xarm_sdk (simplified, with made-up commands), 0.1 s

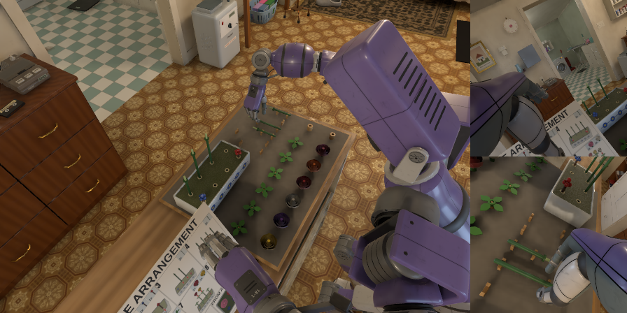R 589 -286 58, -13 -19 -97, 15 97 -21, 14, tips 15 26 124, 15 68 125, 6 43 74, -10 40 66. L 343 350 352, 40 -26 -88, -83 29 -47, 96, tips 15 12 123, 21 -106 124, 4 -106 125, -13 -107 122. Base. Camera 223 503 909, 33 -52 -78, -88 -46 -7
right.set_servo_cartesian([588.5, -285.5, 57.9, -167.8, -5.4, 170.0])
right.set_gripper_position(128)
right.move_thumb(14.6, 26.1, 124.3)
right.move_index(15.1, 67.7, 125.4)
right.move_middle(6.2, 43.4, 74.0)
right.move_ring(-9.8, 40.2, 65.8)
left.set_servo_cartesian([343.0, 349.7, 352.4, -151.8, -5.8, -112.5])
left.set_gripper_position(850)
left.move_thumb(15.0, 12.0, 123.1)
left.move_index(21.1, -105.7, 124.2)
left.move_middle(4.0, -106.2, 125.3)
left.move_ring(-12.5, -106.9, 121.5)
base.move(0.0, 0.0, 0.0)

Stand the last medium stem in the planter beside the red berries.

right.set_servo_cartesian([589.2, -285.4, 52.7, -167.5, -4.9, 169.9])
right.set_gripper_position(125)
right.move_index(15.1, 67.0, 125.4)
right.move_middle(6.6, 43.2, 74.6)
right.move_ring(-9.8, 40.2, 65.9)
left.set_servo_cartesian([343.0, 350.0, 352.2, -151.8, -5.8, -112.5])
